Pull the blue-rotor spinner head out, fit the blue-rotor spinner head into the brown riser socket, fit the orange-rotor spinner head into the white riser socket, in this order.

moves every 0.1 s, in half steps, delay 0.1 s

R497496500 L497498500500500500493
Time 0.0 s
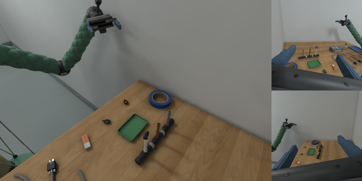C541 R475533229545507589589492456110e352605158 L470553408541507409409508459110e362639478

R497496500 L500500494502500501500
L503504487503498503489
L509510471506496505500
L515518452511494509494
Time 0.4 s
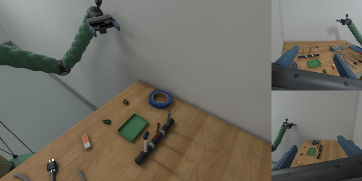C541 R475533229545507589589492456110e352604158 L471554407542509410409508458095e362639479

L523526433515492513500
L528534419521490515493e544468501
L530538410523488517500e555466492
L531540406523486520493e563466483
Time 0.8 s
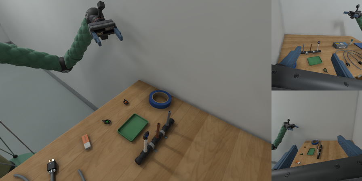C541 R475533229545507589589492455110e352604158 L476561392546524414411504454082e367634480

L533538407523486520500e570468474
L533540407523488520493e577472463
L532538408523488517500e579476452
L531538406524488518493e583478440
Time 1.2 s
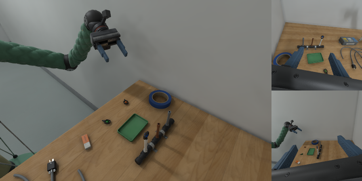C541 R475533229545507589589492456110e352604158 L484570373548543423415500447068e380627476

L530538407523488520500
L530538407523488520493
R497496503 L530538410523486520500
L529536411523488517493
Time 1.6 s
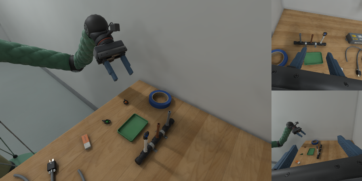C541 R475533229545507589589492456110e352604158 L491578353547561436420498440054e396622464

L529536411523488517500
L529536411521488518494e571478403
L529536411523488520500e566478396
L528536413521488518500
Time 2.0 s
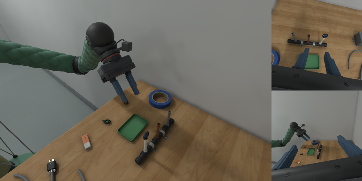C541 R475533229545507589589492456110e352604158 L497586334543576450426498433041e411617447

L524530420521488515500
L519526435518490513500
L515518449512492510500
L509510468508496507500
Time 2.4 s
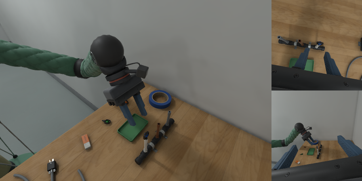C541 R475533229545507589589492456110e352604158 L503593319537586465432500427041e422611429

L503504484505498504500
hold
R497496503 L499498502
hold
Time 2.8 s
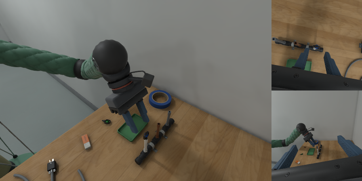C541 R475533229545507589589492455110e352604158 L504595315535588468433500426041e424609424

hold
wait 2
R497496503 L496494505
hold
hold
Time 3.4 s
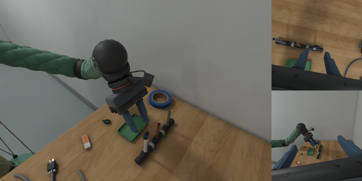C541 R475533229545507589589492456110e352604158 L504594315535588468433500426041e424609424

L497496503
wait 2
L504506498500498500500
L510516495
L515532489500496500500
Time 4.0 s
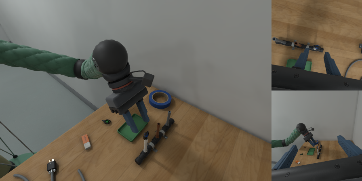C541 R475533229545507589589492456110e352604158 L504595315535588468433500426041e424609424

L517540486
L515538486
L511524491e497516479
L504510495
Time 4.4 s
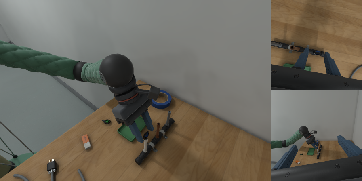C541 R475533229545507589589492456110e352604158 L508603312536588469434500425041e424612422

L501504498
hold
hold
L497496503498500499460
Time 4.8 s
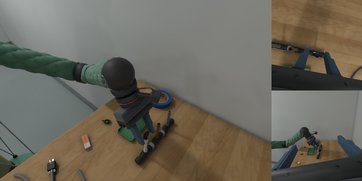C541 R475533229545507589589492456110e352604158 L509605311536588469434500425041e423613420

L497498503498500499460
L499498502500500500460
L499496502500500500467
hold
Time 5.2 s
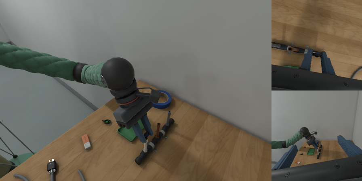C541 R475533229545507589589492455110e352604158 L508605311536588469434500425023e423613421

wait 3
L499490502
L499484502
L499478502
L499472502
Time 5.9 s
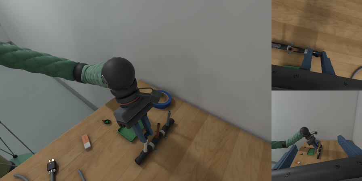C541 R475533229545507589589492456110e352604158 L508604311535588469434499425023e423613420

L499470502
L499474502
hold
hold
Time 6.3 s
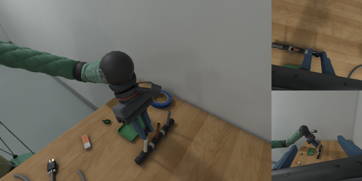C541 R475533229545507589589492455110e352604158 L508600311536588468434500425023e425611420

hold
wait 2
L497496503
L504494511
L514488523
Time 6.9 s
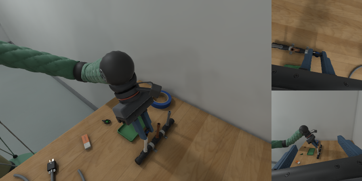C541 R475533229545507589589492456110e352604158 L509600311536588468434500425023e425611420

L530488539
L545492555
L545500558
L536506547
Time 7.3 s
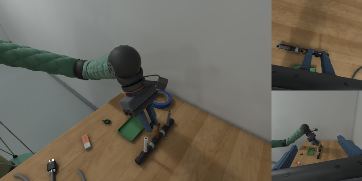C541 R475533229545507589589492456110e352604158 L514599318536588468434500425023e425609424

L522508530
L511502515
L503498508
hold
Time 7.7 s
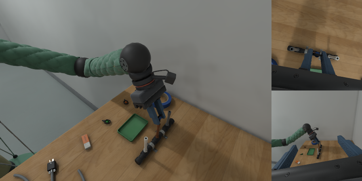C541 R475533229545507589589492455110e352604158 L520601325536588468434500425023e424608427

hold
hold
L499498502
L497502500
L497504500e500510484
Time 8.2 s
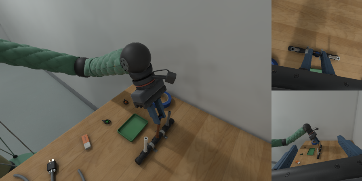C541 R475533229545507589589492456110e352604158 L520601325536588468434500425023e424608427

L497506503
L497508503
L499508502
L497512503
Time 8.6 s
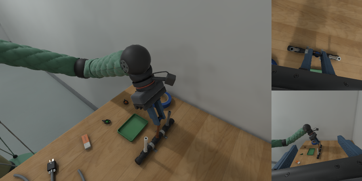C541 R475533229545507589589492456110e352604158 L520602325536588468434500425023e424609427

L497512503
L497514503
L497516503
L497520503
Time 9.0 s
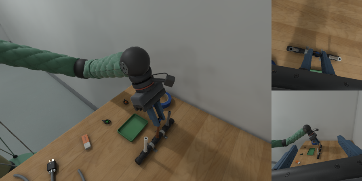C541 R475533229545507589589492456110e352604158 L520603325537587468434500425023e423610427

L497524503
hold
L497512503
L497508503
